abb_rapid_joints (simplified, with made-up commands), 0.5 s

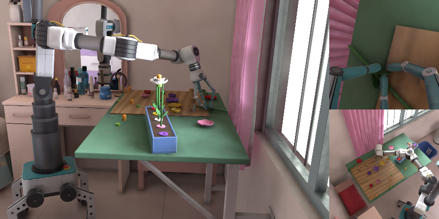R joints 89 39 -94 66 67 -74 -106, 802 -419 808, 26 -25 -93, -69 62 -36, 15, tips 0 -14 200, 12 7 199, -12 7 199. Torso joints 276. Base. Camera 22 -1792 1253, 35 89 -28, 93 -36 2
MoveAbsJ [88.7,39.3,-94.1,66.5,67.1,-74.2,-105.5], v10, fine, tool0;
g_MoveTo 15.0;
Set_thumb [0.0,-14.0,199.5];
Set_index [12.2,6.9,199.4];
Set_middle [-12.0,6.7,199.5];
Set_torso [276.2];
Set_base [0.0,0.0,0.0];

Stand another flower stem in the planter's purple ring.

MoveAbsJ [88.4,39.1,-94.1,66.0,66.9,-73.7,-105.6], v10, fine, tool0;
g_MoveTo 5.3;
Set_thumb [0.0,-8.9,199.5];
Set_index [8.2,4.9,199.4];
Set_middle [-7.7,4.7,199.3];
Set_base [0.0,-0.1,0.0];
